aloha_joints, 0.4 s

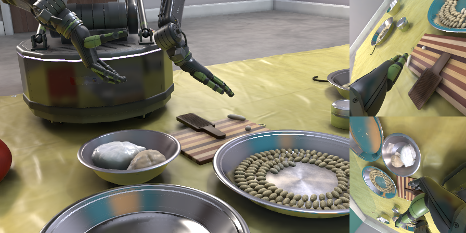R joints 7 9 -39 80 48 -45 117, 396 84 267, 23 97 -10, 10 -13 -99, 96, tips 15 -12 123, 21 106 124, 4 106 125, -13 107 122, -28 104 102. L joints -9 12 -18 70 -22 -74 120, 244 310 84, -4 -8 -100, 4 -100 8, 30, tips 56 -104 75, 27 -144 97, 4 -153 102, -18 -144 97, -39 -120 88. Torso joints 7. Camera 1463 89 490, -93 11 -35, 13 99 -3
[-0.154, 0.207, -0.318, 1.220, -0.381, -1.291, 2.087, 0.31, 0.056, -0.104, 0.075, 0.027, -0.144, 0.097, 0.004, -0.153, 0.102, -0.018, -0.144, 0.097, -0.039, -0.120, 0.088, 0.126, 0.149, -0.679, 1.392, 0.834, -0.777, 2.050, 1.00, 0.015, -0.012, 0.123, 0.021, 0.106, 0.124, 0.004, 0.106, 0.125, -0.013, 0.107, 0.122, -0.028, 0.104, 0.102, 0.007]

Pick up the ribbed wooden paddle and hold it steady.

[-0.030, 0.143, -0.330, 1.076, -0.378, -1.419, 2.340, 0.31, 0.056, -0.104, 0.075, 0.027, -0.143, 0.097, 0.004, -0.153, 0.102, -0.018, -0.145, 0.097, -0.039, -0.123, 0.085, 0.092, 0.118, -0.635, 1.343, 0.941, -0.712, 2.044, 1.00, 0.015, -0.012, 0.123, 0.021, 0.106, 0.124, 0.004, 0.106, 0.125, -0.013, 0.107, 0.122, -0.028, 0.104, 0.102, 0.008]
